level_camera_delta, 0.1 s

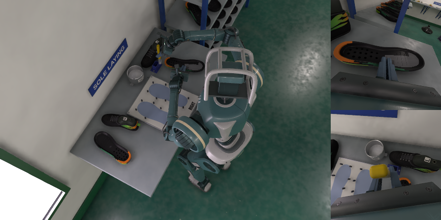R -134 1521 1094, -60 80 4, 7 0 100, 21. L 16 1681 1093, 26 44 86, 95 1 -30, 2. Base. Camera 1715, -5 90 43, 100 6 0

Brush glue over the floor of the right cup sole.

R552508514499496501479 L500508500498500500504 B500500500
